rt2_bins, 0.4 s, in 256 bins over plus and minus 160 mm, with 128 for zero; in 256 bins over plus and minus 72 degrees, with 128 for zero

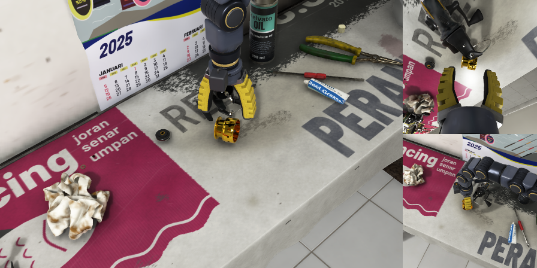R 566 135 78, -1 0 -100, -75 66 1, 51. Camera 785 619 564, -23 -66 -72, -92 39 -6

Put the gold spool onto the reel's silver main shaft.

0 129 127 113 128 128 128 112
